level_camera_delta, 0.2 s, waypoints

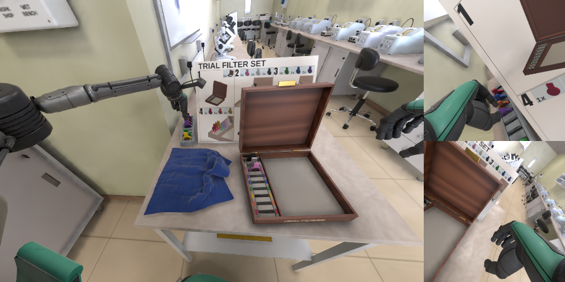R 404 245 235, 0 100 1, 4 -1 100, 40, tips 15 19 124, 21 74 125, 4 74 125, -12 75 122, -28 77 109. L -140 337 546, -1 100 -1, 9 -1 -100, 2, tips 15 -34 124, 16 -59 125, 7 -44 74, -10 -40 66, -21 -39 60. Base. Head 17 31. Camera 425, -4 67 74, 100 6 0

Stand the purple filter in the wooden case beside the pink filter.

R499500499500500500501t500500500i500500500m500500500r500500500l500500500 L501504501501500500501t500500500i500500500m500500499r500499500l500499500 B500500500 E500500
